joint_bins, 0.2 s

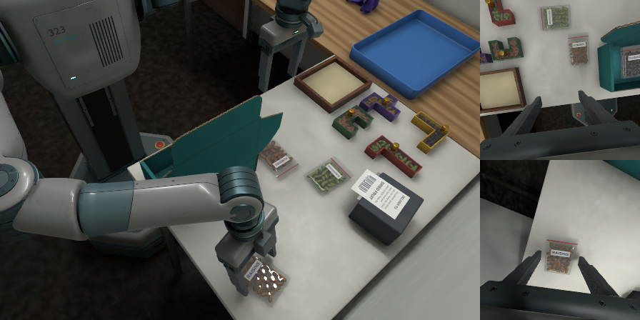R joints 92 8 -91 68 -99 80 -133, 764 23 30, 25 6 -97, -25 97 0, 92. L joints 113 68 -91 127 109 -100 -119, 440 353 148, 0 0 -100, 0 -100 0, 91. Torso joints 589. Base. Camera 887 -173 747, -42 39 -82, 62 78 6

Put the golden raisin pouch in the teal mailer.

127 128 127 127 127 127 127 183 128 128 128 128 128 128 128 182 128 128 128 128
